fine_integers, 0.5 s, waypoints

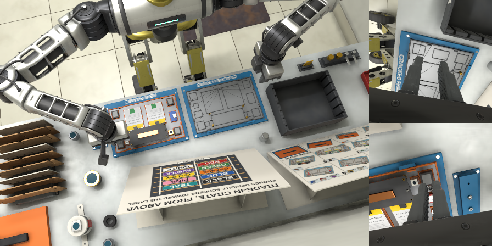R 389 -246 46, 0 -1 -100, -1 -100 1, 8. L 310 255 111, 0 0 -100, 100 -1 0, 25. Base. Camera 668 -67 989, -29 5 -96, 25 97 -2
38888,-24647,4593,31347,-122,-68,817,31022,25529,11124,-22252,-22128,17,2493,0,0,0

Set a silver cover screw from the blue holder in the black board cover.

40289,-20641,4361,31376,-116,-40,718,31014,25525,11104,-22244,-22137,-32,2493,-50,-5,5
